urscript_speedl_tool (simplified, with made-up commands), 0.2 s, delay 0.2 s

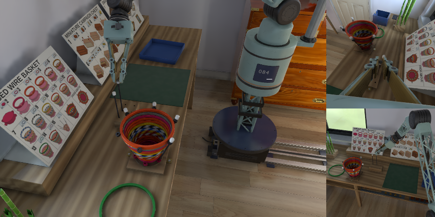R -196 626 917, -1 71 -71, -100 0 1, 13. Base. Camera 859, 0 66 75, 100 0 0

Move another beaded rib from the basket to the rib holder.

speedl(in_tool([-0.055, -0.001, 0.054, 0.00, 0.00, 0.00]), a=5)
rq_move(254)
set_base([0.000, 0.000, 0.00])
